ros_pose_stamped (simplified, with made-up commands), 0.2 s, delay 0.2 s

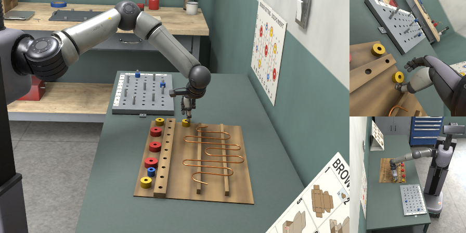R 373 -491 43, 0 0 -100, 88 48 0, 44, tips 12 11 105, 20 68 105, 5 68 105, -8 34 55. Base. Camera -938 -889 689, 86 29 -43, 34 -94 4
pose: {position: {x: 0.3728, y: -0.4907, z: 0.0434}, orientation: {x: 0.508, y: 0.861, z: 0.000, w: 0.001}}
gripper: {position: 0.0445}
thumb: {thumb_x: 0.0125, thumb_y: 0.0108, thumb_z: 0.1048}
index: {index_x: 0.0200, index_y: 0.0678, index_z: 0.1054}
middle: {middle_x: 0.0049, middle_y: 0.0680, middle_z: 0.1050}
ring: {ring_x: -0.0084, ring_y: 0.0339, ring_z: 0.0551}
base: {forward: 0.0000, left: 0.0000, turn_left: 0.000}

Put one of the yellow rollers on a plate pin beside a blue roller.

pose: {position: {x: 0.3729, y: -0.4907, z: 0.0328}, orientation: {x: 0.508, y: 0.861, z: 0.000, w: 0.000}}
gripper: {position: 0.0381}
thumb: {thumb_x: 0.0125, thumb_y: 0.0158, thumb_z: 0.1049}
index: {index_x: 0.0201, index_y: 0.0628, index_z: 0.1054}
middle: {middle_x: 0.0049, middle_y: 0.0630, middle_z: 0.1050}
ring: {ring_x: -0.0084, ring_y: 0.0339, ring_z: 0.0552}
